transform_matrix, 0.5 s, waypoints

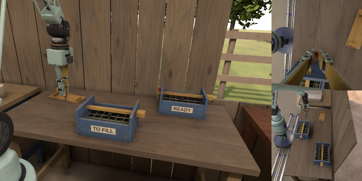R 567 62 180, 1 3 -100, 100 0 1, 16. Base. Camera -301 -507 580, 92 17 -37, 19 -98 4
matrix: -0.002 1.000 0.005 0.567 1.000 0.001 0.028 0.062 0.028 0.005 -1.000 0.180; gripper: 0.016
base: 0.000 0.000 0.000

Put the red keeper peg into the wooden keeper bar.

matrix: -0.001 1.000 -0.002 0.543 1.000 0.001 0.004 -0.035 0.004 -0.002 -1.000 0.194; gripper: 0.011
